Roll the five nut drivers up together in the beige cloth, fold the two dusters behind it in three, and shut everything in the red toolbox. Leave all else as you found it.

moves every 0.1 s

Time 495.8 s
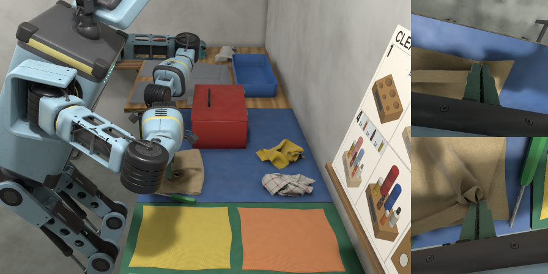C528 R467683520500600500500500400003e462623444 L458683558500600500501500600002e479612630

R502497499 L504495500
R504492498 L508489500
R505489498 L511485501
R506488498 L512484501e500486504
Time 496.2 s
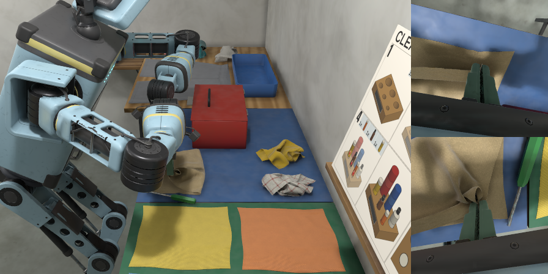C528 R468680520500600500500500400003e462621443 L461679558500600500501500600002e479610632

R507486497 L514482501
R508486497 L516482501
R510486497499501501500 L518483501
R512487497 L519484502
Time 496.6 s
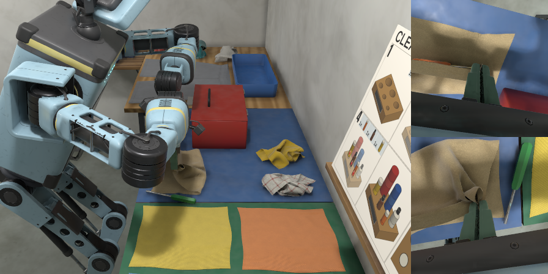C528 R472674519500600500499500400003e462618443 L467672558500600499501501600002e479604633

R514488497499500501500 L520486502501500501500
R515489496 L521487502
R516490496499500501500 L522489502501500501500
R518490496499500502500 L522490502501500502500
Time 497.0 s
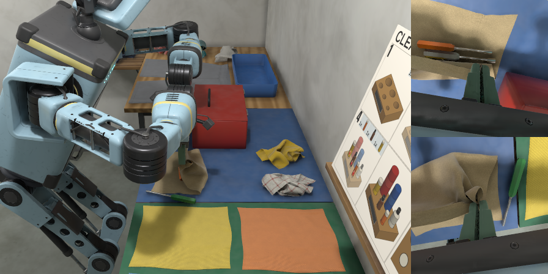C528 R479668518498600501499501400003e463615443 L477665558498600499501501600002e478602635

R519492496499500502500 L523492502
R520493496499500502500 L524494503501500501500
R520496496 L524496503501500501500
R521498496498500501500 L525498503501499502500
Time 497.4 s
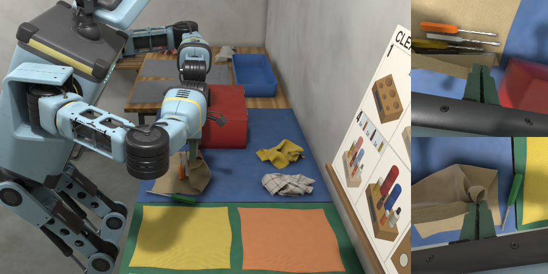C528 R487665517495600501500501400003e464614445 L487662558495600499501501600002e478601635

R521500496498500502500 L525501503
R521502495 L525503503502500502500e501499494
R521505495499501502500 L524505503
R521507496 L525506503502500501500
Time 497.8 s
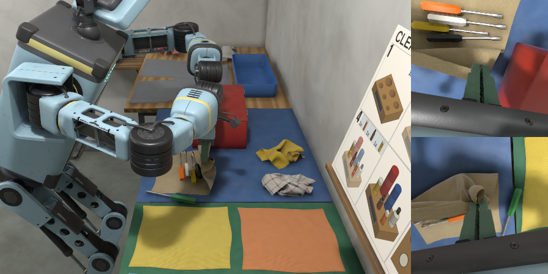C528 R495666517493600502499502400003e466614447 L496663558492600499501501600002e479602632

R521508496498500501500 L525509504502499501500
R521510495498500501500 L524510504502499501500
R521511495498500502500e506500510 L524511504502500501500
R520512495 L523512504502500501500
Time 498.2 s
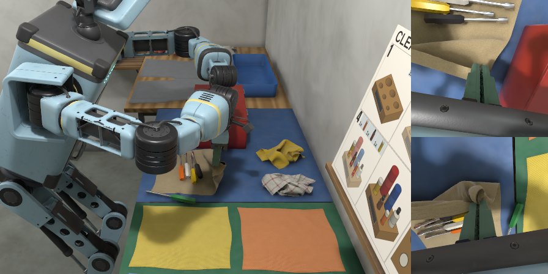C528 R504669517491600502500502400003e468615451 L506666558490600499501501600002e479605628

R520512495498500501500 L522514504
R519514495498500501500 L522515504502499501500
R518515495498500502500 L521516504
R517516495 L520517505502500501500
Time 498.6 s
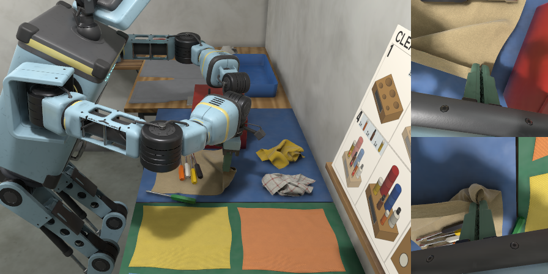C528 R512674516488599502500502400003e470617456 L514672558488599499501501600002e480609623

R517517495498501501500 L520519505
R516518495498501501500 L519520505
R515518495498500501500 L518519505502499500500
R513517495498500501500 L516518505
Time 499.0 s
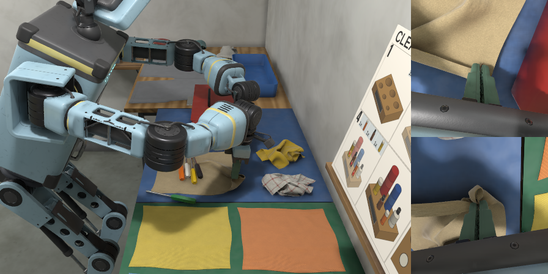C528 R518681516487599502499502400003e472620461 L522679557486599499501502600002e480614616

R511516496 L513517505502500500500
R509515495 L511516505502500500500
R507514495 L509515505
R505512495 L507512505
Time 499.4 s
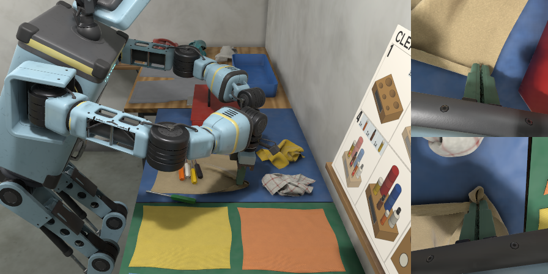C528 R523687516486599502499502400003e473622465 L526686557486599498501502600002e479618610

R503508495 L504508505
hold
hold
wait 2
R500502498 L501501503
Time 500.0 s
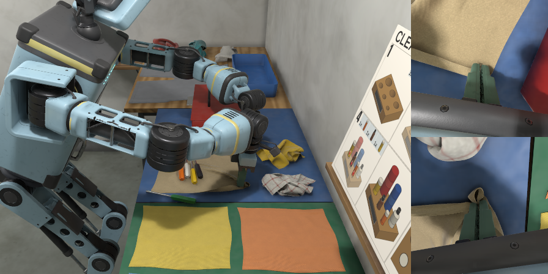C528 R523688516487599502499502400003e473623465 L527687557486599499501502600002e479619609

R500501499498500500517 L501501502502499500518
R500501499 L502501502
L501501500
hold
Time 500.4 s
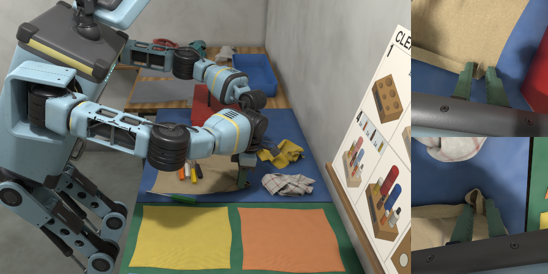C528 R523689516486599500499500400020e473623466 L527687558486599500500500600020e479619608

R500500500500500500508 L499500500500500500508
R500498500 L499497500
R500495500 L500495500
hold
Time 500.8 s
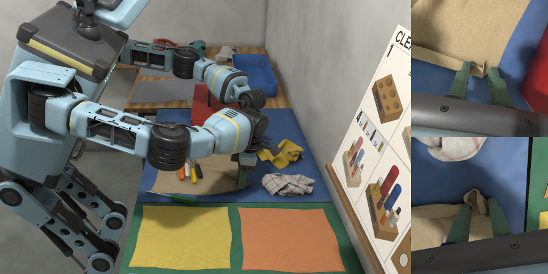C528 R523688516486599500499500400028e473623466 L527686558486599500500500600028e479618609

L500499500
hold
hold
hold
R500495498499504499500 L500495499500499498500
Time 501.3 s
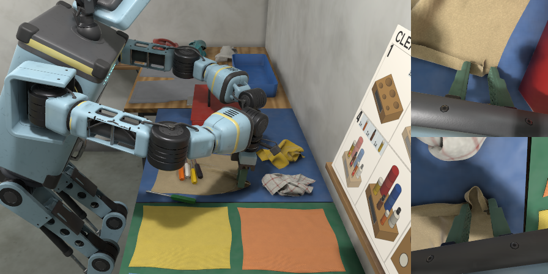C528 R523687516486599500499500400028e473622466 L527686558486599500500500600028e479618609

R501490496499509497500 L501490498501497496500
R501485494499513494500 L501486498501495495500
R500485493500515494500 L501484498500494494500
R500485492500517495500 L499484498500492495500
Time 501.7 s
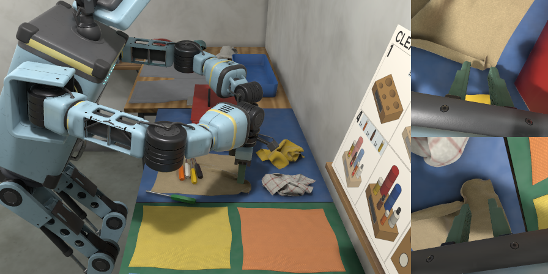C528 R523681513494600501479500402028e472620461 L527679557494600500493500600028e480614613

R498486490499518496500 L496486498500491496500
R496488490499519497500 L493489497501491497500
R494490490499519497500 L491490498501491498500
R493492489500519498500 L490491498500490499500
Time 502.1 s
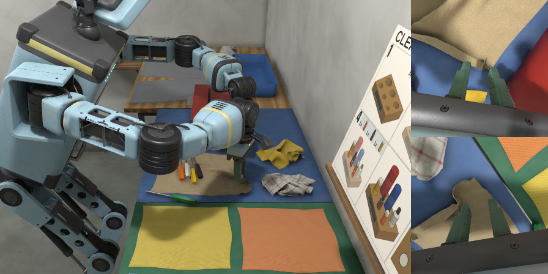C528 R522677509498600500456499410028e469618455 L525675556498600500481499598028e480610617

R493492489500518499500 L489491498500490499500
R492493489500518499500 L488492498500490499500
R492493490500519499500 L488493497500490499500
R491494489500519500500 L488493498500490500500e500491505
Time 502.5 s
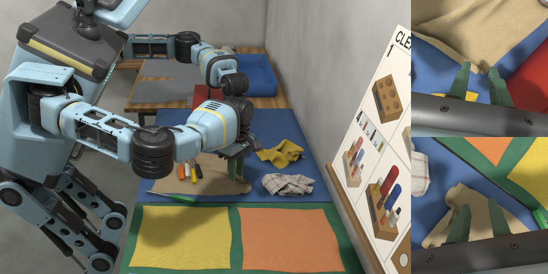C528 R518673504500600500430500429028e466617449 L519671555500600500464500593028e480608620

R491494489500518500500e493494488 L487494498500490500500
R491494489500519500500 L487494498500490500500
R491494490500519500500 L486494498500490501500
R491495489500519500500 L486494498500489501500
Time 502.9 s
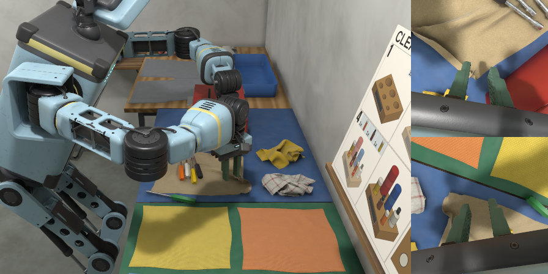C528 R514671500500600500413500451028e463615444 L514669554500600500450500587028e480604622

R491495490500519500500 L487495498501489500500
R490496491500519500500 L487495498501489500500
R490497491500518500500 L487495498500490500500
R490496491500518500500 L487495498500490500500
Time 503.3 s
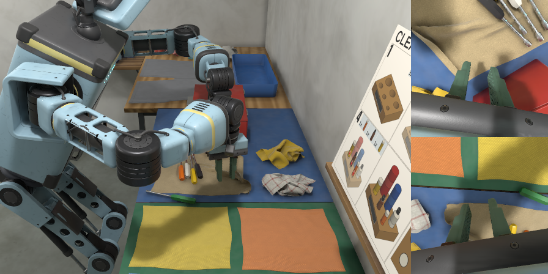C528 R510669496500600500403500476028e460614439 L508666553500600500437500578028e480602624

R490496492500519500500 L487496498500490501500
R490497493501519500500 L487496498500489501500
R490498494501519500500 L487496498500489500500
R490498495500518500500 L488497498500490500500
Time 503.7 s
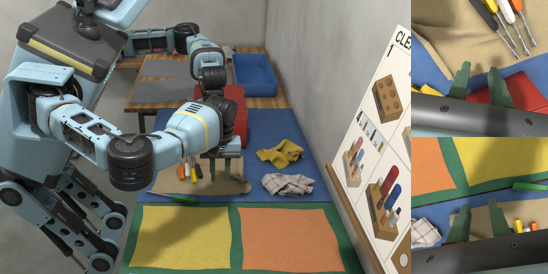C528 R506667493500600500400500505028e456614435 L502665552500600500426500567028e480601625

R490498495500518500500 L488497499500490500500
R489498496500519500500 L488497499500489500500
R489498497500519500500 L488497499500489500500
R489499497500518500500e494497494 L489498498500490501500
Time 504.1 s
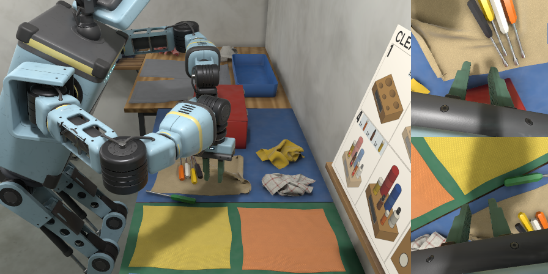C528 R501667491500600500405500532028e453614432 L497664552500600500416500554028e479600626

R489500498500518500500e494497494 L489499498500490501500
R489500498500519500500e494499494 L488499498500489500500
R488501499500519500500e494499494 L488499499500489500500
R488501500500519500500e494499494 L489499499500490500500
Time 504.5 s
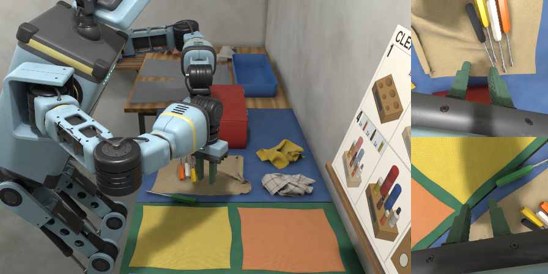C528 R496667490500600500418500557028e451614430 L492663551500600500408500540028e479599626

R489500501500519500500e496501497 L490499499501490500500
R488501502500518500500 L490500499501490500500
R488502502501518499500 L490500499500489500500
R488503501501519500500 L489501499500490500500
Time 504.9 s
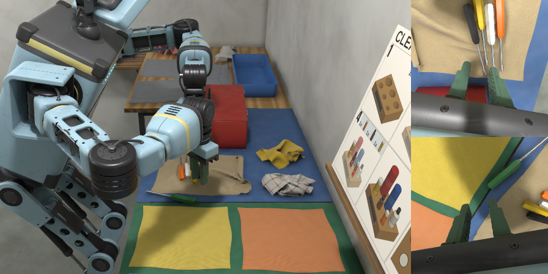C528 R491667491500600500437500577028e448614428 L488663550500600500403500525028e479598626

R488503502500519500500 L490500499500490500500
R488503503500519500500 L491500498500491501500
R488504503500519500500 L491501499500492501500
R488505503500519500500 L491501499500492500500
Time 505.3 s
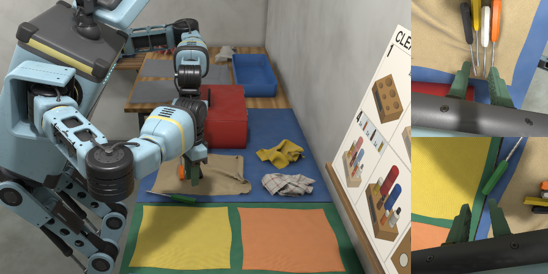C528 R486669492500600500461500592028e447616427 L484663550500600500401500512028e479597626

R489505504500518500500 L492501499500492500500
R489506505501518500500 L493501498500493500500
R488507505501519500500e499501500 L493502498500495500500
R488510506500519500500 L494502499500496500500
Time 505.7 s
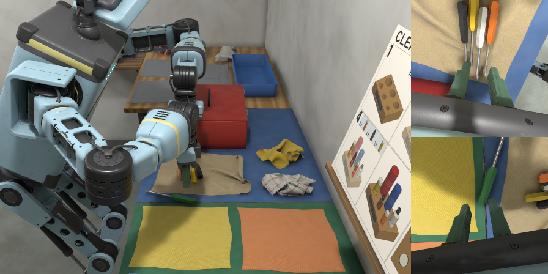C528 R481672494500600500488500599028e446617426 L481664549500600500400500503028e479597625

R489511507500519500500 L496502499500497500500
R490512508500518500500 L498502499
R490512509500516500500 L499502498
R491511508500514500500 L499502499
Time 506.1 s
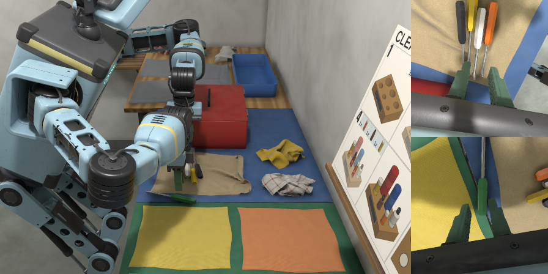C528 R476677498500600500514500599028e447620428 L480665549500600500400500501028e479598625

R492509507501512500500 L499502499
R494508506501510499500 L499502499
R495507504500509500500
R498503502
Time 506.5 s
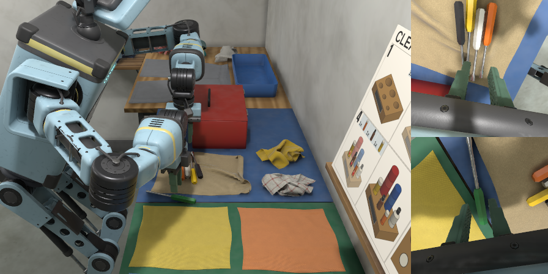C528 R474680500500600500528500596028e447623428 L480666548500600500400500501028e479598624

R499501501 L500500500
hold
hold
R495503501500501500497 L498508501500498500495e500500500
R490505503500502500500 L495517503500496500488
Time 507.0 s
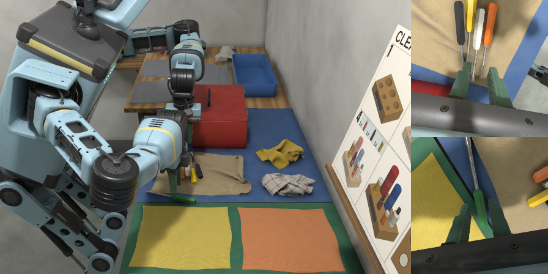C528 R473680501500600500529500596026e447623429 L479667548500600500400500500023e479598624

R485507504500503500493 L493524504500495500500
R484509505500503500491 L493527504500494500496
R486510504500503500500 L494527504500495500500
R490511503 L495525503500496500500
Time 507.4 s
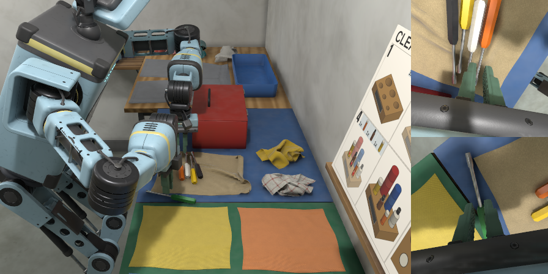C528 R467684502500600500533501594016e447626429 L477678550500600500400500492012e480604624

R494511502501501500500e499503500 L497523502
R497512501e499502500 L499520500
R500510500 L500516500
R500507500 L500511500
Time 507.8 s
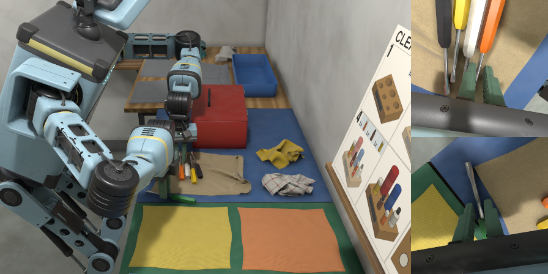C528 R465689503500600500534500594016e446627429 L476686551500600500400500490012e480609624

R500504500 L500507500
hold
hold
hold
R500500500500500500484 L500500500500500500494
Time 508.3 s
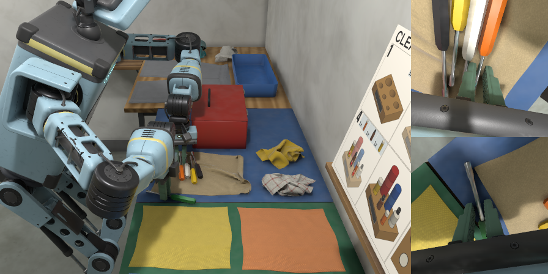C528 R465690503500600500534500594016e446628429 L476688551500600500400500490012e480610624

L500500500500500500494
hold
hold
hold
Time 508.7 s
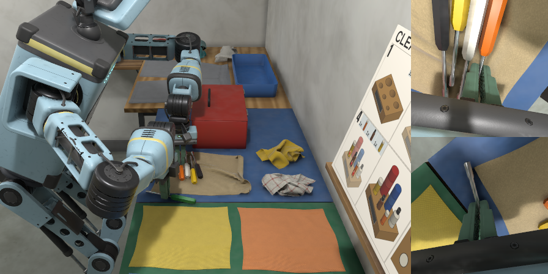C528 R465690503500600500534500594005e446628429 L476688551500600500400500490005e480610624

L500500500500500500490
hold
hold
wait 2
Le500503501
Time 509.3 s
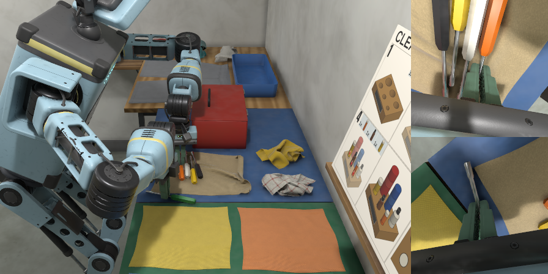C528 R465690503500600500534500594005e446628429 L476688551500600500400500490005e480610624

Le499514504
Le497525507
Le496527507
L500500500e496526505
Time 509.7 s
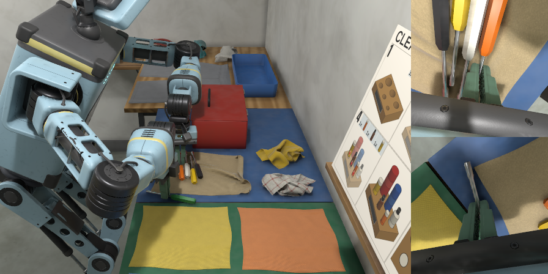C528 R465690503500600500534500594005e446628429 L476688551500600500401500490005e479618626

R500497500 L500495499e497517504
R500491500 L500486500
R500488500500499500500 L501482500500496500500
R499489499499498500500 L501484499500490500500
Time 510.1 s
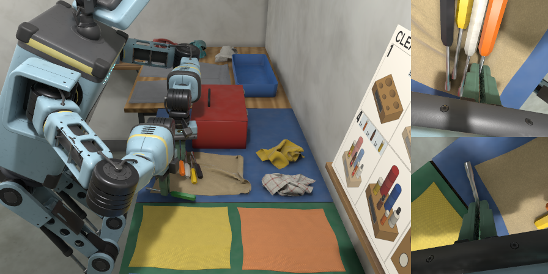C528 R465686503500600500533500594005e446626429 L476683551500600500401500486005e478621627

R500492499499498500500 L502488498501485501500
R501495499500497500500 L502493498501483501500
R501497499500497500500 L502497498501482500500
R500497499500497500500 L501497498500481500500
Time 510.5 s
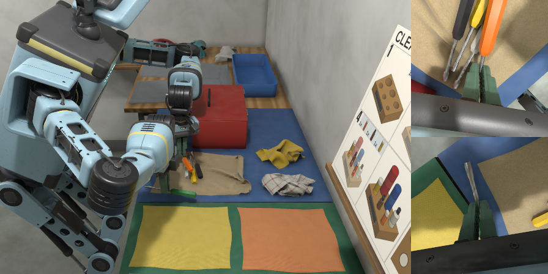C528 R465684502500600500529500596005e446625429 L477680550499600501408500461005e479620626

R500498499500497500500 L501498498500481500500
R500498499500497500500 L501498498500482500500
R500498499500497500500 L502498498501482500500
R500498499500497500500 L502498498501482500500
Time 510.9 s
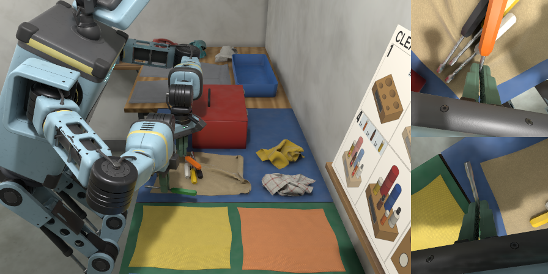C528 R465683502500600500525500597005e446624428 L477679549499600501420500440005e479621625

R500498499500497500500 L501499498500482501500
R500498500500497500500 L502499498500482501500
R500498500500497500500 L502498498501481500500
R500499499500497500500 L501498498501481500500
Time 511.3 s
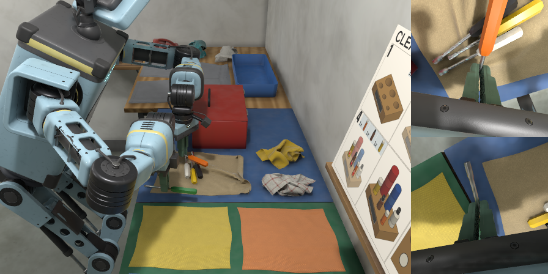C528 R465683502500600500520500598005e446624428 L478678548498600501443500418005e478622624

R500499499500497500500 L501499498500482500500
R499498499500497500500 L502499498500482501500
R500498499500497500500 L502499498500482501500
R500498499500497500500 L501499498501482500500
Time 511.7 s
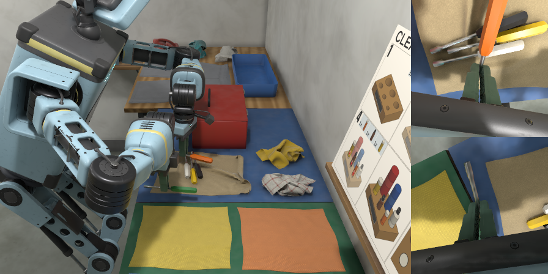C528 R465682501500600500516500599005e446623428 L479678547497600500467499406005e478623624

R500498499500497500500 L501499498501482500500
R500498499500497499500 L502498498500482500500
R500498500500497500500 L502499498500482500500
R500498500500497500500 L502499498500482501500
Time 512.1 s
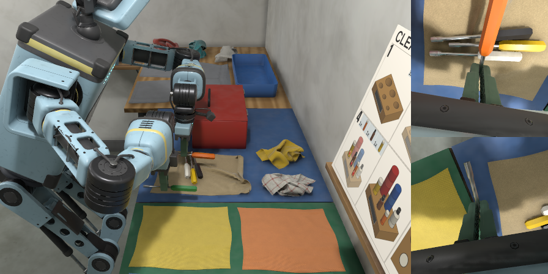C528 R465681501500600500511500599005e445623427 L480677546497600500493500400005e478623623

R500498499500497500500 L501499497500482501500
R500498499500497500500 L502499497500481500500e500500499
R500498499500497500500 L502500498500481500500
R500499499500497500500 L502500498500482501500
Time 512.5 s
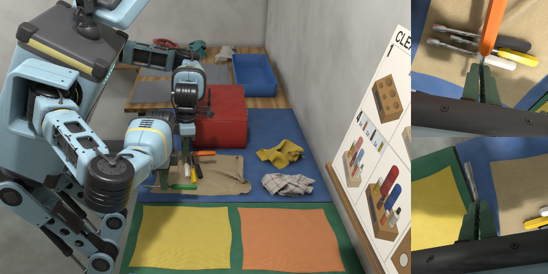C528 R465680501500600500507500600005e445622427 L480677545496600499521500402005e478624623

R500499499500497500500 L501500498500482501500
R500498499500497500500 L501500498500482500500
R500498499500497500500 L502500498500482500500
R500498499499497500500 L502500498500482500500
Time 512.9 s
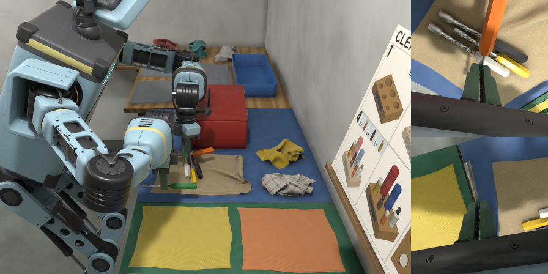C528 R465680500500600500503500600005e445622427 L481677545496600498543500410005e478625623

R500498499499496500500 L502500498500481500500
R500498500500497500500 L502500498500481501500
R500498500500497500500 L502500498500482501500
R500498499500497500500 L501501498500482500500
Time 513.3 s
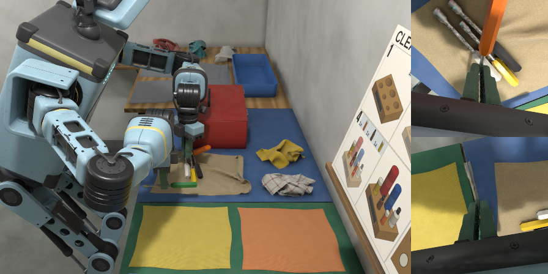C528 R465679500500600500497500600005e445622427 L482677544496600496569500428005e477627622

R500498499500497500500 L502501498500482500500
R500498499500497500500 L502501497500482500500e500500499
R500498499500497500500 L502500497500482500500
R500498499500497500500 L502500498500482500500
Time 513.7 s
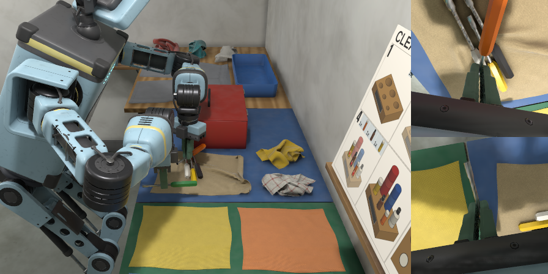C528 R465678500500600500493500600005e445621426 L482678543498600495584500446005e477627622

R500498500500497500500 L502501498500481501500
R500498500500497500500 L502501498500481501500
R500498499500497500500 L502501498500482500500
R500498499500497500500 L502501498500482500500
